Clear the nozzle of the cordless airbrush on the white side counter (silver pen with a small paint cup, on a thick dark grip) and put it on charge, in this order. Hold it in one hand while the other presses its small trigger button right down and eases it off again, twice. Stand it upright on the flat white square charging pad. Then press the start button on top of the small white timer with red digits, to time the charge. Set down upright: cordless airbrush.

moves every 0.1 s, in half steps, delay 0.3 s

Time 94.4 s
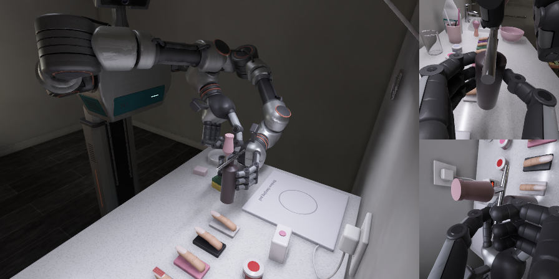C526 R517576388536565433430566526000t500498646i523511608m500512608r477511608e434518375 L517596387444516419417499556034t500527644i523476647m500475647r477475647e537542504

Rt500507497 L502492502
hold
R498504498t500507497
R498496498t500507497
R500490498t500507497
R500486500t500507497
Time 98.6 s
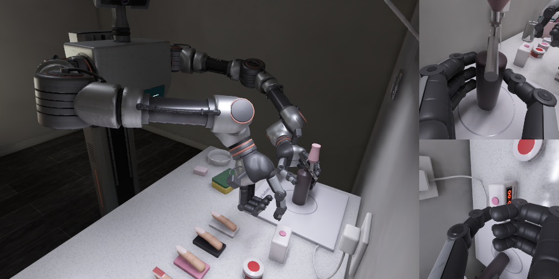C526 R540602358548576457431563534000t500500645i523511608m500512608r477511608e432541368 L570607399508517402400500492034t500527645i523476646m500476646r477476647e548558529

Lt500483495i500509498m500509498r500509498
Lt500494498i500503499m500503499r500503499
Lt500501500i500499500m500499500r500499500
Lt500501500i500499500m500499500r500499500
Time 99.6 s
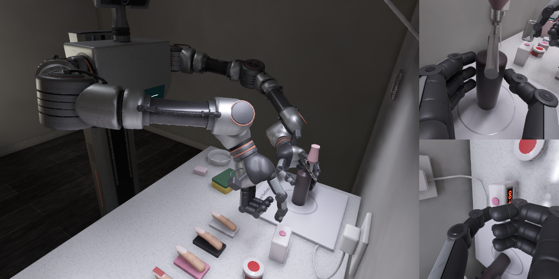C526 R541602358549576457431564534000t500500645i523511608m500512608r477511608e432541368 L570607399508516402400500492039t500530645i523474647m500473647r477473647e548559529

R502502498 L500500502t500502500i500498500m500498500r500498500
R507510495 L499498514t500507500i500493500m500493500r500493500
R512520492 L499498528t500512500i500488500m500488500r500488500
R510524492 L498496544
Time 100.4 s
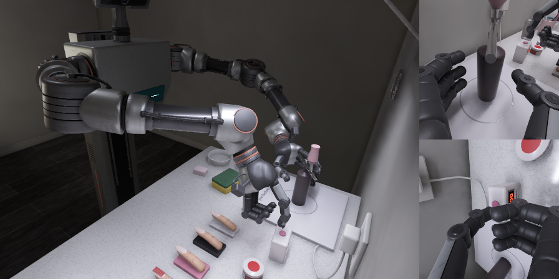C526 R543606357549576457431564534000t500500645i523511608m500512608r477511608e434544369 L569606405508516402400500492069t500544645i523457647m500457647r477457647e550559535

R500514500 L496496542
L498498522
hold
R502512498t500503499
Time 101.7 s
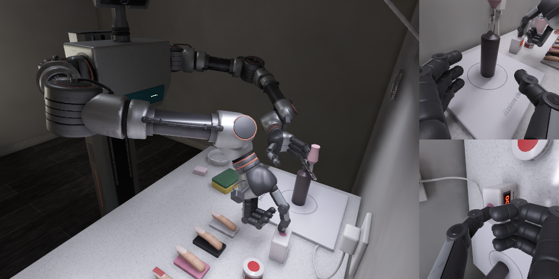C526 R543609357549575456431565534000t500498646i523511608m500512608r477511608e435546369 L568605422508516402400500492074t500547645i523455647m500455647r477455647e552559553

R502508498
R500496498
R498476502
R493452507t500504498
R483434515t500499500
R471424527t500497501e473452491
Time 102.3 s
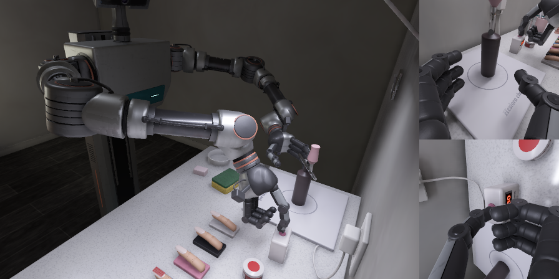C526 R543608357549576457431564534000t500500645i523511608m500512608r477511608e434545369 L568605422508516402400500492074t500547645i523455647m500455647r477455647e552559553

R466428530e469454490
R471442527e475464493
R480464519e484476497
R490486508
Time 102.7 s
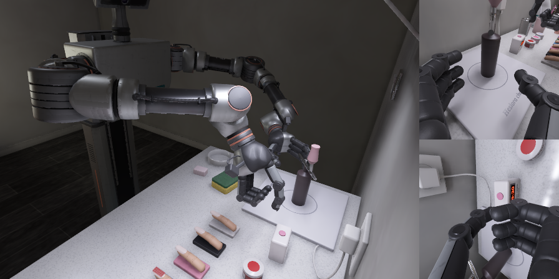C526 R538593361549575457431564534000t500502645i523511608m500512608r477511608e430538367 L568605421508516402400500492074t500547645i523455647m500455647r477455647e552559553

hold
hold
hold
hold
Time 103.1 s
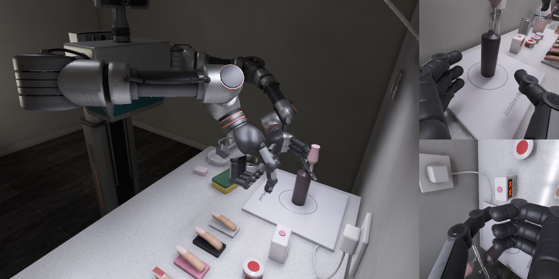C526 R534587364549576457431564534000t500501645i523511608m500512608r477511608e427532366 L568605421508516402400500492074t500547645i523455647m500455647r477455647e552559553

hold
hold
hold
hold
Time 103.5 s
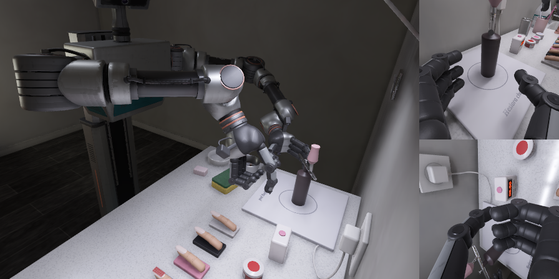C526 R534587364549576457431564534000t500500645i523511608m500512608r477511608e427532366 L568605421508516402400500492074t500547645i523455647m500455647r477455647e552559553

hold
hold
hold
hold
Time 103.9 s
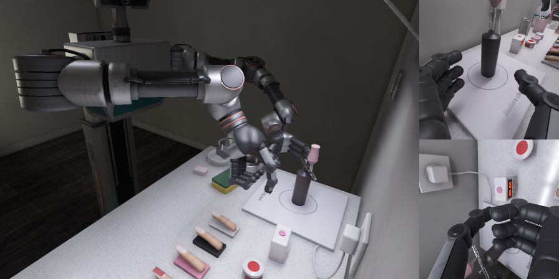C526 R534587364549576457431564534000t500500645i523511608m500512608r477511608e427532366 L568605421508516402400500492074t500547645i523455647m500455647r477455647e552559553

done
